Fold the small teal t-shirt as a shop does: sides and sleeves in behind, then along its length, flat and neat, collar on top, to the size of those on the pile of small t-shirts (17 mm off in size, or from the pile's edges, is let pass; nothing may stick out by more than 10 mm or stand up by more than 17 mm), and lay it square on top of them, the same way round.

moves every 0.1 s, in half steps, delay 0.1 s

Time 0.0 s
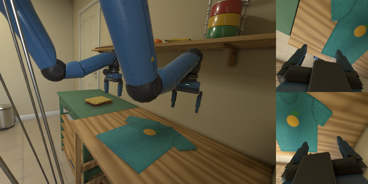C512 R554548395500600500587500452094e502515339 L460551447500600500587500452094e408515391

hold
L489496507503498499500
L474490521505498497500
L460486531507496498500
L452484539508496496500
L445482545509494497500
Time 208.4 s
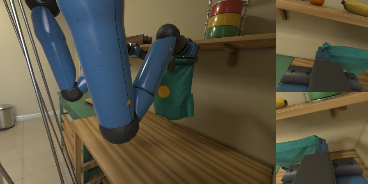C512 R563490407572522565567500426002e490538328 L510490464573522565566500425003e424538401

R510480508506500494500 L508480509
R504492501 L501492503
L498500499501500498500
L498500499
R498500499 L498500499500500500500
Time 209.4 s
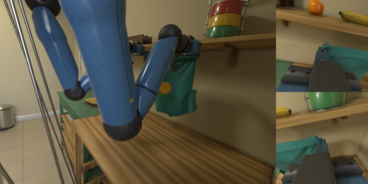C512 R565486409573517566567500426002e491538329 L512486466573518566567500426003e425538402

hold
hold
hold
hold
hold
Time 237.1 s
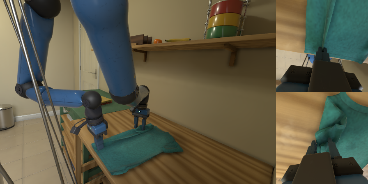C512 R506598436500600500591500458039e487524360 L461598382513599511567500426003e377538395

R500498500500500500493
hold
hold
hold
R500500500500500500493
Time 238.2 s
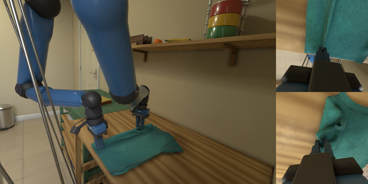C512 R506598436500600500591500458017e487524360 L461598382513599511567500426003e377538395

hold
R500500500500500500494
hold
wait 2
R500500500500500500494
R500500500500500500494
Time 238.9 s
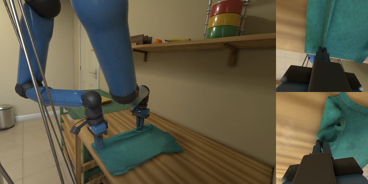C512 R506598437500600500591500458005e487524361 L461598382513599511567500426003e377538395

hold
hold
hold
R500500500500500500490
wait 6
R501490496500502500500
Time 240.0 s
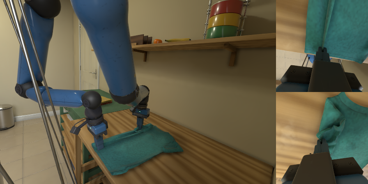C512 R506598437500600500591500458004e487524361 L461598382513599511567500426003e377538395

R504480495500506500500
R506478494500508500500
R507478492500508500500
R508478490500510500500
R508478488500514500500
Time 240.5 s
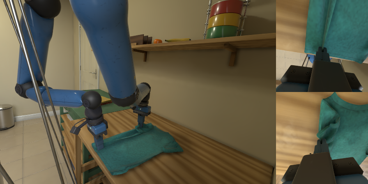C512 R508592435500600500588500452004e487526358 L461598382513599511567500426003e377538395

R511478485500516500500
R513478485500518500500
R514478482500522500500
R513480479500526500500
R516480478500528500500
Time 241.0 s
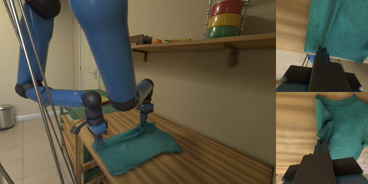C512 R511586430500600500576500436004e488529353 L461598382513599511567500426003e377538395

R518480476500528500500
R511488485500518500500
hold
R500500500498502499500
hold
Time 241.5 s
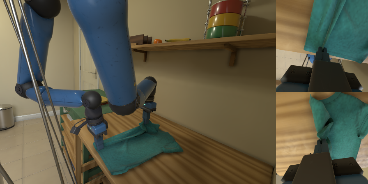C512 R514584427500600500567500426004e489530351 L461598382513599511567500426003e377538395

hold
hold
hold
hold
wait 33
R492508510500486500500
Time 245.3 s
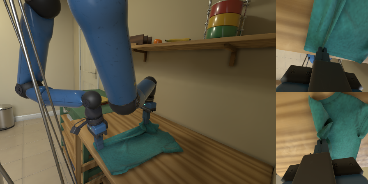C512 R514584427500600500567500426004e489530351 L461598382513599511567500426003e377538395

R485516520500474500500
R482520524500472500500
R482520522500472500500
R486520518502476501500
R488520517502480501500
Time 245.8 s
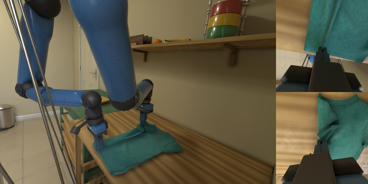C512 R510589432500600500583500444004e488527356 L461598382513599511567500426003e377538395

R486524517500484500500
R486524517500486500500
R489524515500488500500
R489526513500490500500
R490520511500492500500
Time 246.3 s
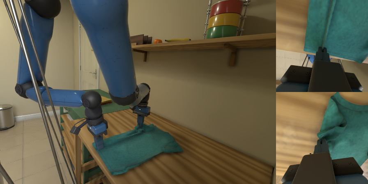C512 R506596437500600500590500455004e487524360 L461598382513599511567500426003e377538395

R494512506502494501510
R497506503502498501506
hold
hold
R500500500500500500505
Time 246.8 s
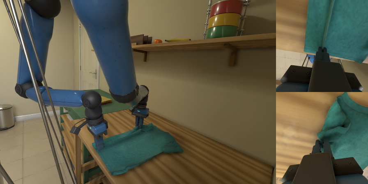C512 R505598438500600500591500458010e487523361 L461598382513599511567500426003e377538395

hold
hold
hold
hold
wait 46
R501496498
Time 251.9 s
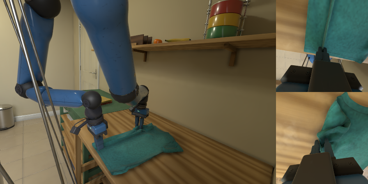C512 R505598438500600500591500458018e487523362 L461598382513599511567500426003e377538395

R501492498
R501490498
R501490498
R500492500
R500496500
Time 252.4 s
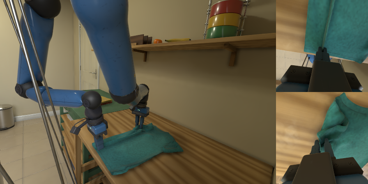C512 R505596438500600500591500457018e487524361 L461598382513599511567500426003e377538395

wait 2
R500500500500500500493
R497500501500500500482
hold
R497500501
R497500501
hold
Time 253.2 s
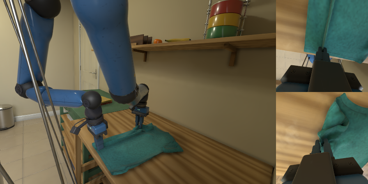C512 R505596438500600500591500458003e487524361 L461598382513599511567500426003e377538395

hold
R500498500
R501490498
R504484495501502498500
R507482492500504500500
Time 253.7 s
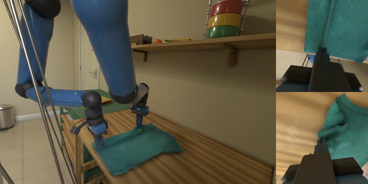C512 R505594437500600500590500457003e487525360 L461598382513599511567500426003e377538395

R507480492500506500500
R509478490498508499500
R510480489498510499500
R511480485500512500500
R514480482500516500500
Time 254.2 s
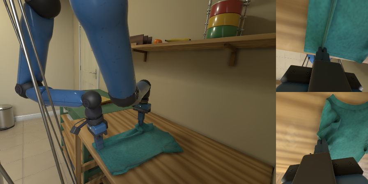C512 R508589434500600500586500450003e487526357 L461598382513599511567500426003e377538395

R517480480500522500500
R518480478500524500500
R511488485500516500500
hold
hold
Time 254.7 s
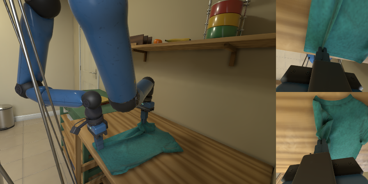C512 R511585430500600501578500437003e488528354 L461598382513599511567500426003e377538395

hold
hold
hold
R494506506500494500500
R487514515501488503500
R486516518504488506500
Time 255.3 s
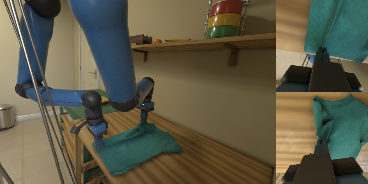C512 R510586431500600500580501440003e488528355 L461598382513599511567500426003e377538395

R486516517504488506500
R487518515504488506500
R487520515504490506500
R487522515504492506500
R486522517506492508500
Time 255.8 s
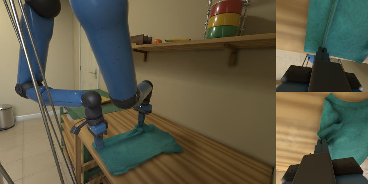C512 R507591436494600504585507449003e488526357 L461598382513599511567500426003e377538395

R488524517505492510500
R489524515505494510500
R490520511506494508500
R494514506504496506511
R497508503
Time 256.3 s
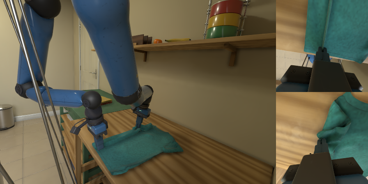C512 R503597440485599508588517455003e490524360 L461598382513599511567500426003e377538395

R497504501
hold
hold
hold
R500500500500500500516
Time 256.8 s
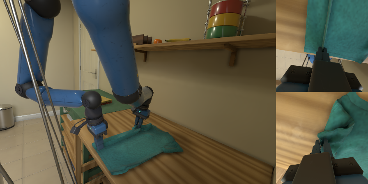C512 R503598440485598508588517455014e490524360 L461598382513599511567500426003e377538395

hold
hold
hold
R500500500500500500503
R500496500
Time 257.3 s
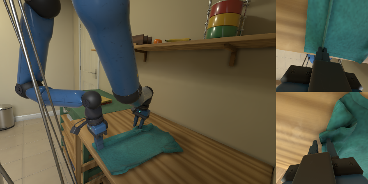C512 R503598440485598508588517455033e490524361 L461598382513599511567500426003e377538395

R499490502
R501484503
R501480503
R504478499499504497500
R507474498500510494500
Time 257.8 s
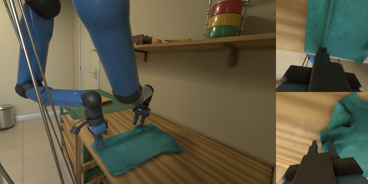C512 R503595441485599508587517455033e490524360 L461598382513599511567500426003e377538395

R509472497499514489500
R514472496498520487500
R516472495499522485500
R516474495501522485500
R518476495500522487500
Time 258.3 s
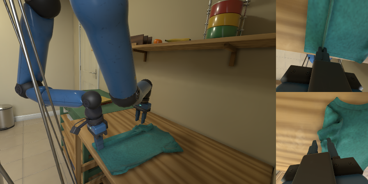C512 R507587440498600509580507440033e487527357 L461598382513599511567500426003e377538395

R519476494499522489500
R520478492502520488500
R517482493504520489500
R510490495
R503496499499504497500
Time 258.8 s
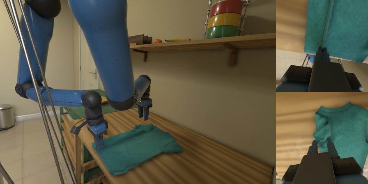C512 R512581438510599510567501426033e486528355 L461598382513599511567500426003e377538395

hold
R500500500500500500500
R499502502
R492508512499500497500
R486514523497500495500
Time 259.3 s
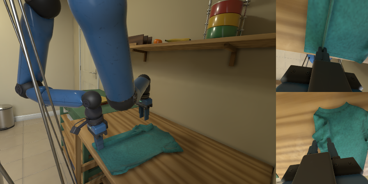C512 R512582438511599509567500425033e486527356 L461598382513599511567500426003e377538395

R486518525496500492500
R486518525496500492500
R487518521498502493500
R488518517499502496500
R489520513499500497500
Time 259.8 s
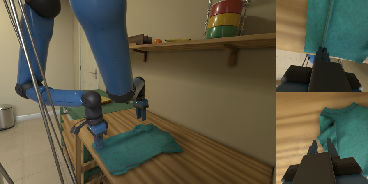C512 R508587445517598506566493425033e484523363 L461598382513599511567500426003e377538395

R494520511499500497500
R498520508499500497500
R498520506
R496520505498500499500
R497520503
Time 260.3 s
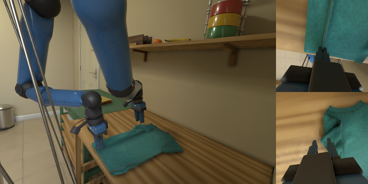C512 R507593447519598505565491425033e483519367 L461598382513599511567500426003e377538395

R499520504
R499524502
R499522502501500498500
R499520502
R500512500
